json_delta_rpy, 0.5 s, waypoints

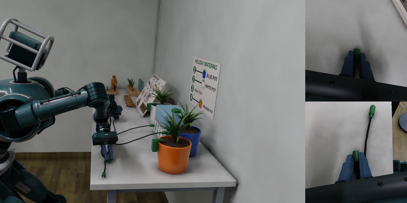R 415 -111 19, 18 -64 -74, -96 -28 1, 14. L 505 557 17, 31 64 -70, 91 -42 2, 14. Base. Camera 319 -1343 584, 21 95 -23, 98 -20 8

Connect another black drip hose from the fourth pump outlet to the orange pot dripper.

{"right": {"position": {"x": 1.7, "y": -0.5, "z": 49.3}, "rotation": {"roll": 0.4, "pitch": -0.3, "yaw": 0.1}, "grip": 0.00}, "left": {"position": {"x": 0.7, "y": -0.3, "z": 50.4}, "rotation": {"roll": 0.0, "pitch": 0.0, "yaw": 0.1}, "grip": 0.00}, "base": {"forward": 0.0, "left": 0.1, "turn_left": 0.0}}
